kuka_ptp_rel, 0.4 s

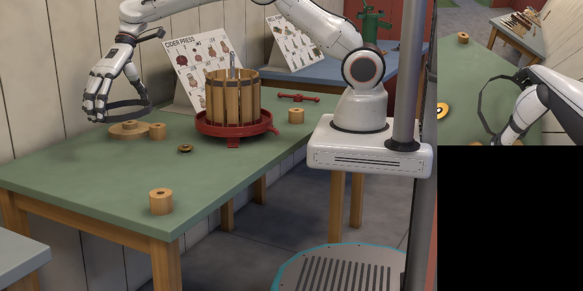R joints -5 45 62 -120 -81 123, 733 196 891, -9 -1 -100, 27 96 -3, 136, tips 23 -29 167, 31 165 168, 6 164 170, -18 158 168, -40 153 142. Torso joints 420. Base. Camera -25 1487 1302, 31 -89 -34, -95 -32 -3

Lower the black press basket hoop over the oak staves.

PTP_REL {A1 4.76, A2 -9.73, A3 7.67, A4 5.24, A5 -13.89, A6 -2.57}
SET_thumb({thumb_x -1.3, thumb_y -0.8, thumb_z -0.1})
SET_ring({ring_x 0.8, ring_y -1.1, ring_z 0.1})
